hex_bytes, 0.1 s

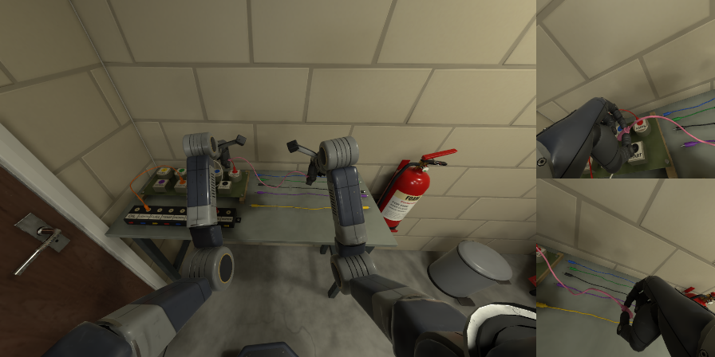R 142 416 467, -16 98 9, 30 -4 95, 1, tips 17 35 106, 19 57 108, 6 44 65, -10 42 57, -22 41 52. L -154 414 565, 14 96 24, 19 22 -96, 1, tips 17 -35 106, 19 -57 108, 7 -44 65, -10 -41 58, -22 -42 53. Base. Camera 626, 0 66 75, 100 0 0

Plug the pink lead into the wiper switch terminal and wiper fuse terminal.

95879B8587FD939815FFF8008008008008008008008008008008008008008008007A17927EC80D922769FFF800800800800800800800800800800800800800800800800800800
